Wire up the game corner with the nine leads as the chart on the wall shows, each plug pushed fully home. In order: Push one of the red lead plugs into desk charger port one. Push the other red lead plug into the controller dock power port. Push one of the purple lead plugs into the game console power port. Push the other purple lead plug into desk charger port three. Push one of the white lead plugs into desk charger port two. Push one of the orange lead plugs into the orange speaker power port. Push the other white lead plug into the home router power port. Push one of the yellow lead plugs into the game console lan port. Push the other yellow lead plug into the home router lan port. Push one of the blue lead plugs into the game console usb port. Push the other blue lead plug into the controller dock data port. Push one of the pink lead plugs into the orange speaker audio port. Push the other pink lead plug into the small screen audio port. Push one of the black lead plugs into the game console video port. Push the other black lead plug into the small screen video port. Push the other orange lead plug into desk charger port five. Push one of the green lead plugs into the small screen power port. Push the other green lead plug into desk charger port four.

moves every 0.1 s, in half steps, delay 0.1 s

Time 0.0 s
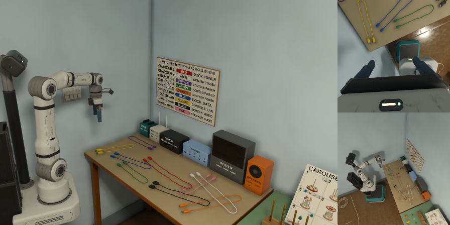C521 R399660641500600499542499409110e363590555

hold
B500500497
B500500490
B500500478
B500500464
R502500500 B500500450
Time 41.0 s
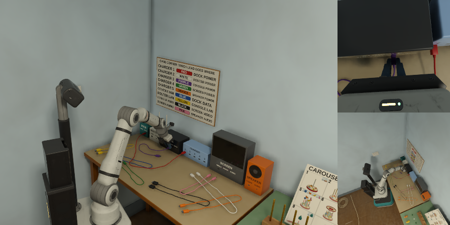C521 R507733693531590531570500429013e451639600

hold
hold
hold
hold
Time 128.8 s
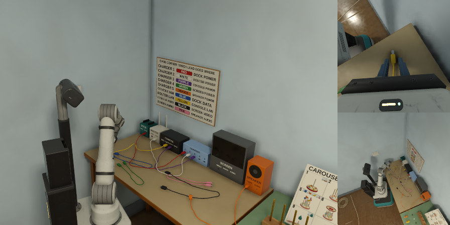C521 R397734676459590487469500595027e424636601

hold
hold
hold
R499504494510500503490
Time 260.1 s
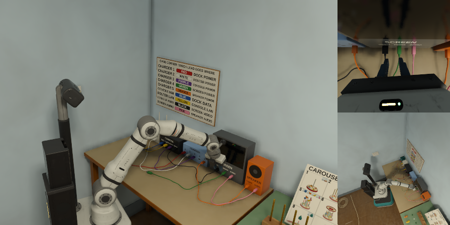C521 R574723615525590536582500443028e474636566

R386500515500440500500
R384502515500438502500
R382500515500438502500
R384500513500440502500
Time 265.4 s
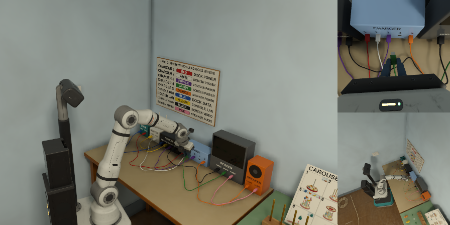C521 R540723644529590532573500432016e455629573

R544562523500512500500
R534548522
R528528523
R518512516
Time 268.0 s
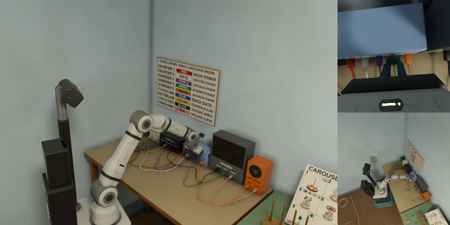C521 R553733654529591529570500428016e470639585

R509500509
R506500505
R502500500
R498500498
hold
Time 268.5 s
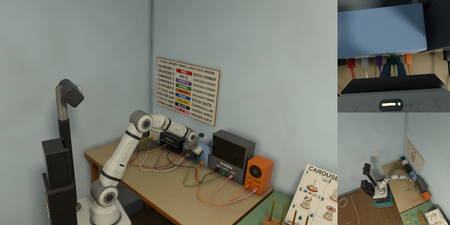C521 R553733654531590530570500428016e469638584

hold
R498498498500500500510
R498498498500500500509
hold
R498498498
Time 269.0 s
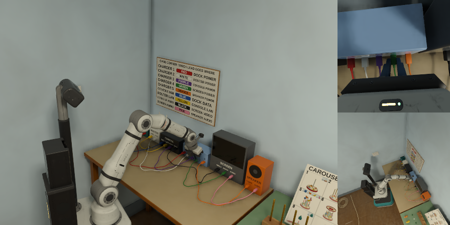C521 R553733654531590531570500429024e469638584

R496496498
R489474491
R478450481500500500515
R463432474
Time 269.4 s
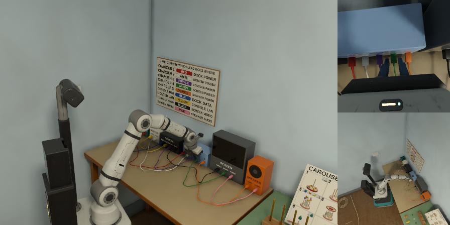C521 R551729652531590531570500428025e465635581

R451426472502500498500
R436426475502500496500
R428430476505500494500
R424432477505500494500
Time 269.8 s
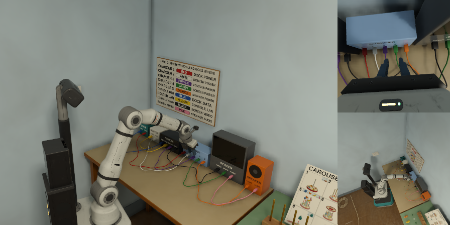C521 R540714647533589532570500428037e450628571

R422432477504500496500
R422432477504500496500
R424432477504500496500
R424430477504498496500
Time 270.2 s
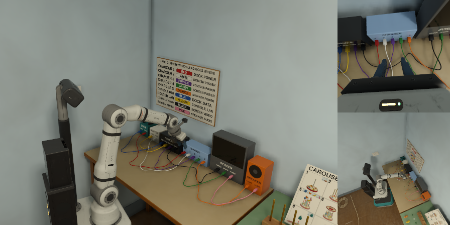C521 R524700642537586535570500428040e434623558

R424432477504498496500
R428434478504500496500
R434442480504500496500
R451456486502500496500
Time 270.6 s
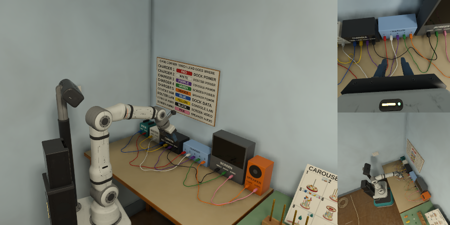C521 R508685637539583539570500428040e420623545

R469472490
R484486496
R492494499
hold
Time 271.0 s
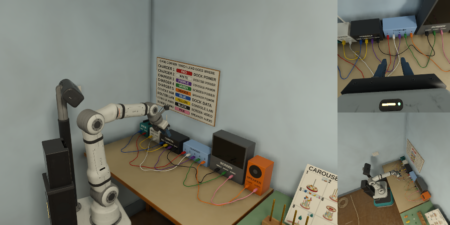C521 R502680635541583539570500428040e417623541

hold
hold
hold
hold
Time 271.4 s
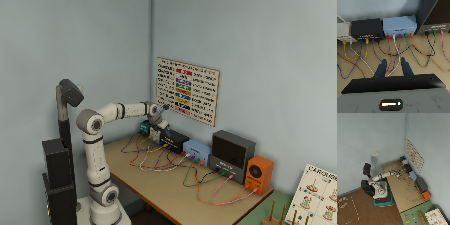C521 R502680635540583539570500428040e417623541

hold
hold
hold
hold
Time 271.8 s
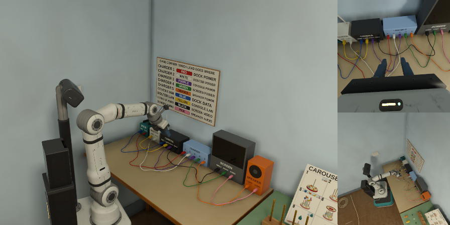C521 R502680635540583539570500428040e417623541

done
